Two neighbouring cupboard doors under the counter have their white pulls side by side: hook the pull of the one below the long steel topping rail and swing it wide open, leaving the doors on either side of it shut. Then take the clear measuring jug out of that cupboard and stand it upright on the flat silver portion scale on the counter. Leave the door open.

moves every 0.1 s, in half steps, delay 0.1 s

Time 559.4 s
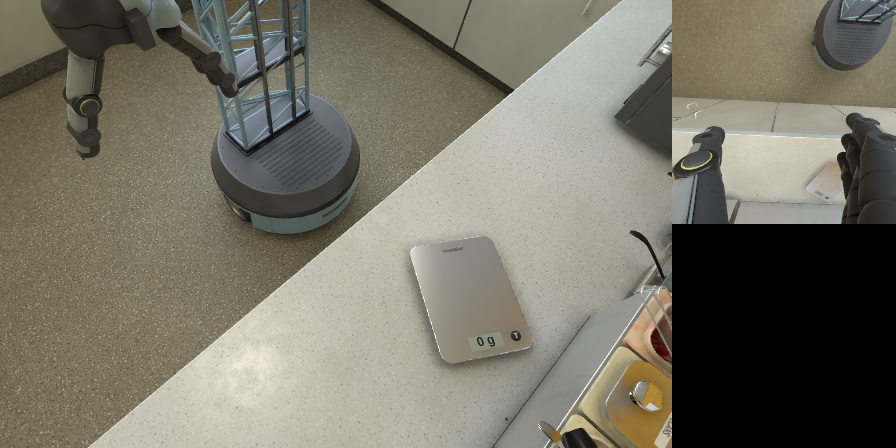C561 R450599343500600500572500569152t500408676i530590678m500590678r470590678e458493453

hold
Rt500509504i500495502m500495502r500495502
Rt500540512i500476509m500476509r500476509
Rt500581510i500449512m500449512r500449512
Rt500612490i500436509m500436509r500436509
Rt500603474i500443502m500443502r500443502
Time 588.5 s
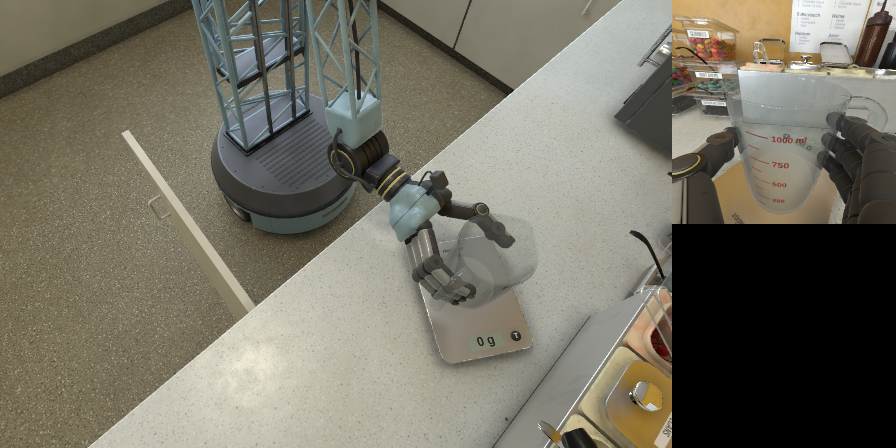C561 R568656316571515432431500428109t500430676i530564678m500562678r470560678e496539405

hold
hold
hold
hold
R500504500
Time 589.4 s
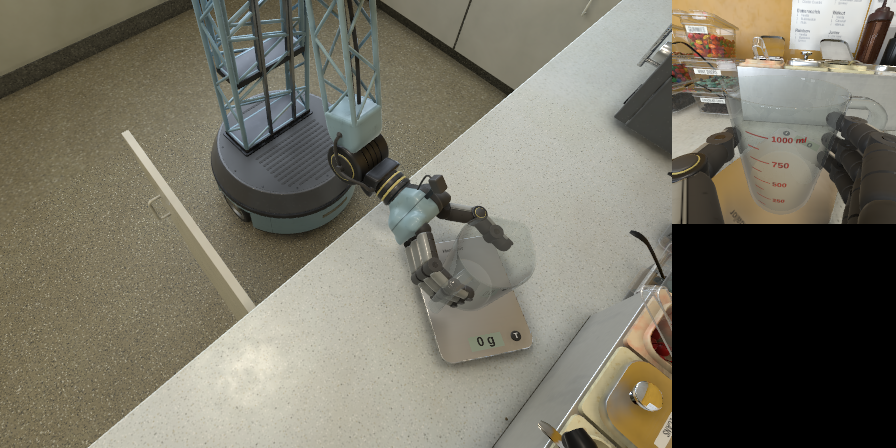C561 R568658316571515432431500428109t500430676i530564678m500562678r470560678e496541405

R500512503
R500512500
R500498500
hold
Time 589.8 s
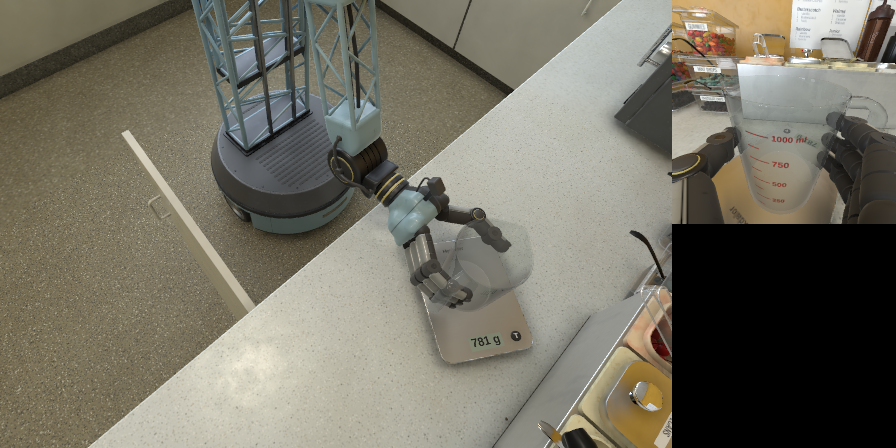C561 R568659316571515432431500428109t500430676i530564678m500562678r470560678e496542404

hold
hold
hold
hold
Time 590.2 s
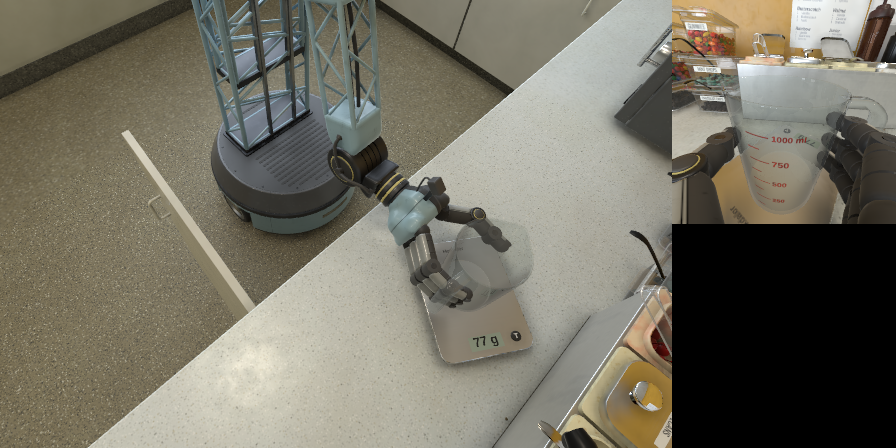C561 R568659316571515432431500428109t500430676i530564678m500562678r470560678e496542404

R500500500t500513501i500491501m500493501r500494500
Rt500506501i500496501m500497501r500498500
Rt500499500i500501500m500501500r500501500
hold
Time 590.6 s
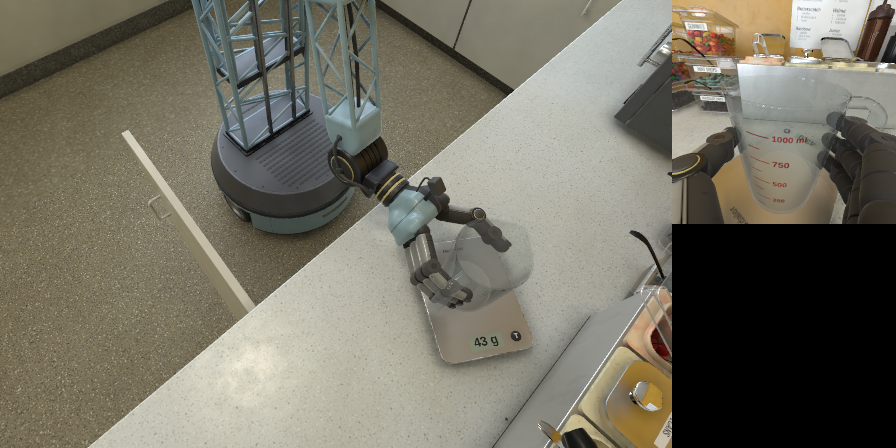C561 R568659316571515432431500428110t500429676i530564678m500563678r470561678e496542404

Rt500499500i500501500r500501500
Ri500501500m500501500r500501500
Rt500498500i500502500m500502500r500502500
Rt500495500i500505500m500507500r500507500
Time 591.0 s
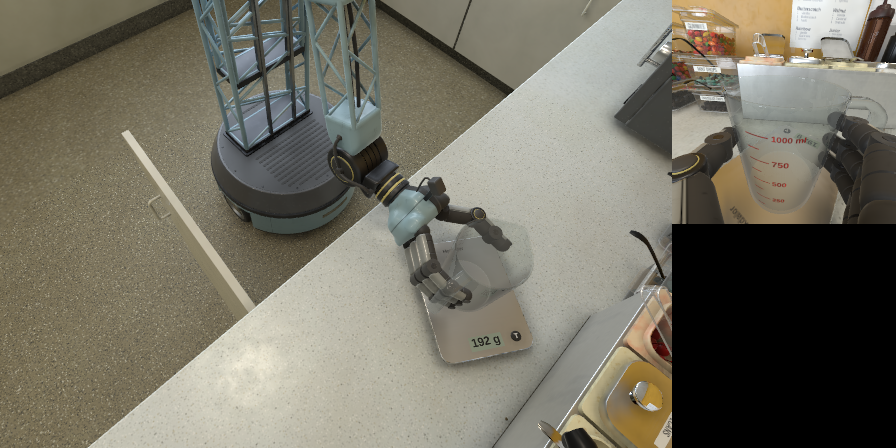C561 R568659316571515432431500428113t500427676i530566678m500564678r470562678e496542404

Rt500496500r500508500
Rt500499500
Rt500503500
hold
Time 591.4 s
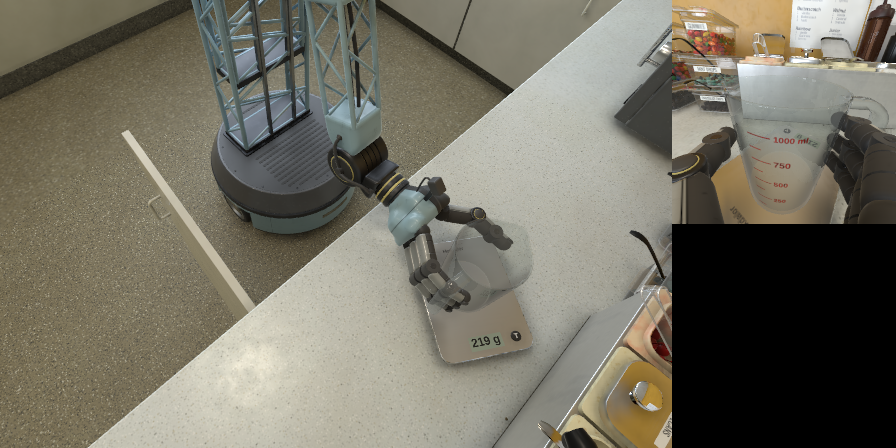C561 R568659316571515432431500428121t500425676i530570678m500570678r470569678e496542404

hold
R498500504
R495498506
R485496516
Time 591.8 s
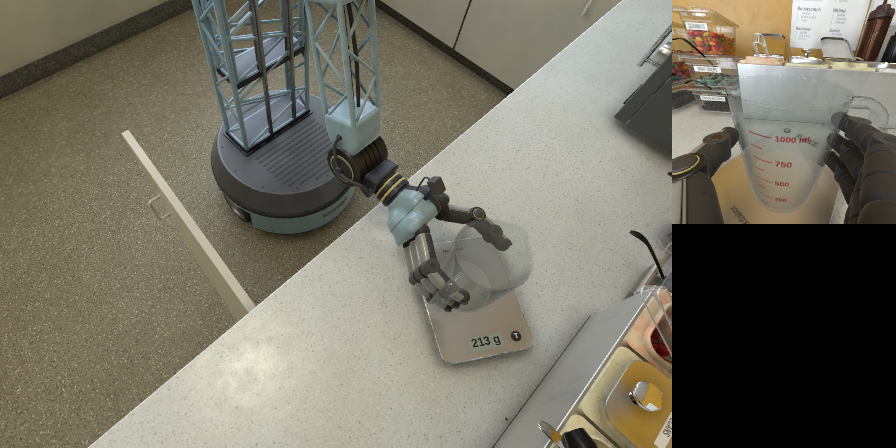C561 R568659317571515432431500428120t500427676i530570678m500570678r470570678e496542404

R471492528i500501500m500501500r500501500
R455486543t500496500i500505500m500505500r500505500
R441478558t500493500i500508500m500508500r500508500
R429472566t500491500i500510500m500510500r500511500
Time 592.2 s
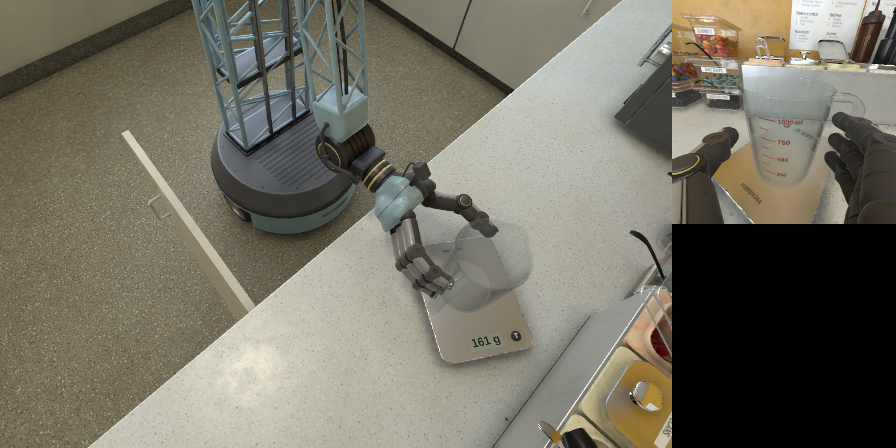C561 R559656325571515431431500428127t500424676i530574678m500574678r470574679e491536407

R426466571t500492501i500511500m500510500r500511500
R427464570t500490500i500511499m500508500r500511499
R432462567t500490501i500509500m500506501r500509500e467450534
R446468552t500493500m500506500r500505500
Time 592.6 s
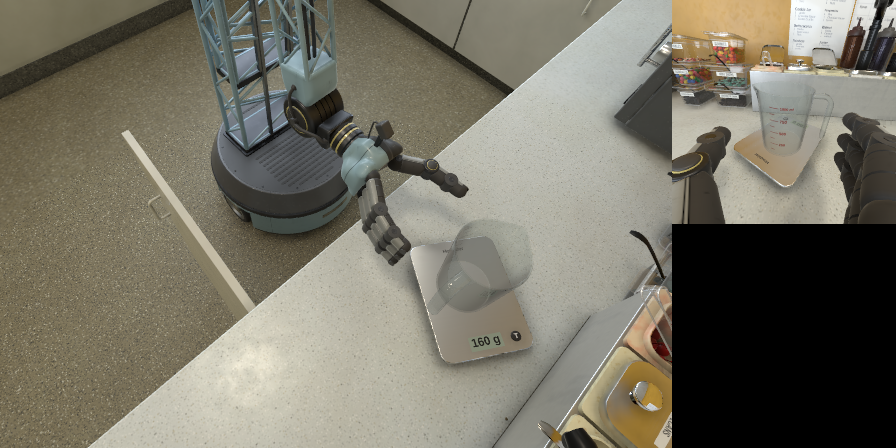C561 R546650338571515431430500428148t500414676i530587678m500585678r470587678e485529411

R463474537t500496499
R480486520
hold
hold
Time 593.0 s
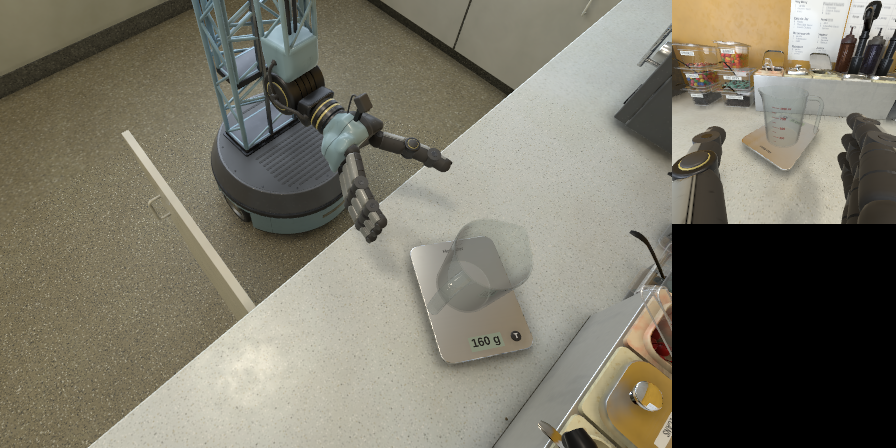C561 R539646345571515431431500428152t500408676i530591678m500590678r470591678e481522416

Rt500499500
hold
hold
hold
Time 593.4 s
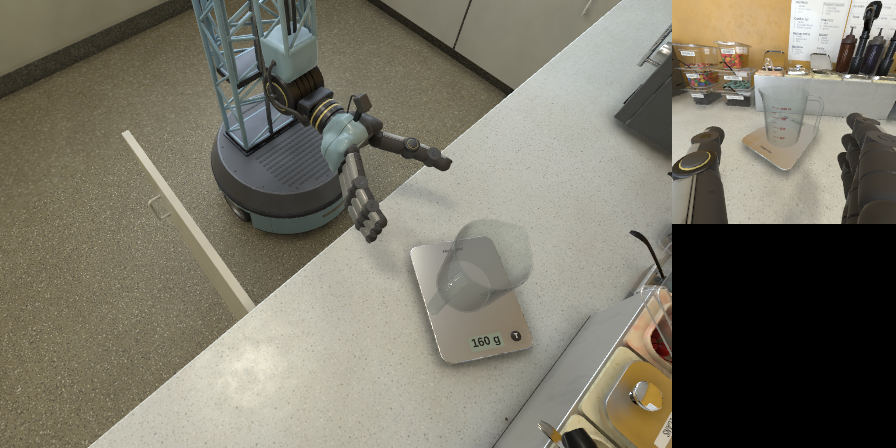C561 R539646345571515432431500428152t500407676i530591678m500590678r470591678e481522416

hold
hold
hold
hold
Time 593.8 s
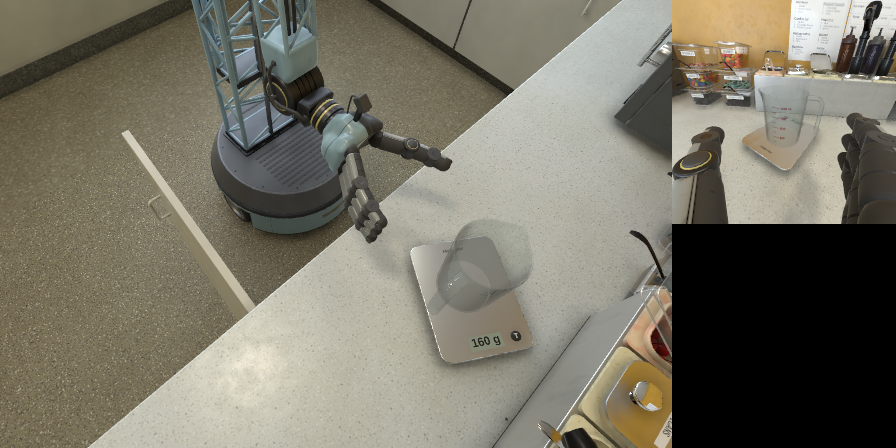C561 R539646345571515432431500428152t500407676i530591678m500590678r470591678e481522416

done
